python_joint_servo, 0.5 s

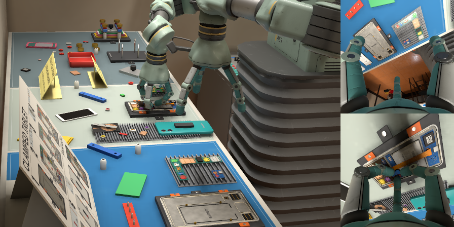R joints 78 41 -94 115 -140 107 100, 435 -196 22, 2 -9 -100, -53 84 -9, 15, tips 0 -16 132, 13 8 133, -14 8 133. L joints 114 55 -102 120 -110 109 -61, 409 262 221, 0 0 -100, 0 -100 0, 142, tips 0 82 147, 71 -41 147, -71 -41 147. Torso joints 359. Base. Camera 786 1410 696, -23 -89 -39, -97 22 6
right.servo_j([1.355, 0.718, -1.636, 2.014, -2.448, 1.861, 1.739])
right.gripper.move(0.015)
right.move_thumb(0.000, -0.016, 0.132)
right.move_index(0.013, 0.008, 0.133)
right.move_middle(-0.014, 0.008, 0.133)
left.servo_j([1.983, 0.959, -1.776, 2.102, -1.919, 1.910, -1.068])
left.gripper.move(0.142)
left.move_thumb(0.000, 0.082, 0.147)
left.move_index(0.071, -0.041, 0.147)
left.move_middle(-0.071, -0.041, 0.147)
torso.move(0.359)
base.move(0.000, 0.000, 0.000)

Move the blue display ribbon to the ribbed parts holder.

right.servo_j([1.353, 0.718, -1.636, 2.014, -2.448, 1.858, 1.739])
right.gripper.move(0.007)
right.move_thumb(0.000, -0.016, 0.133)
right.move_index(0.008, 0.004, 0.133)
right.move_middle(-0.007, 0.004, 0.133)
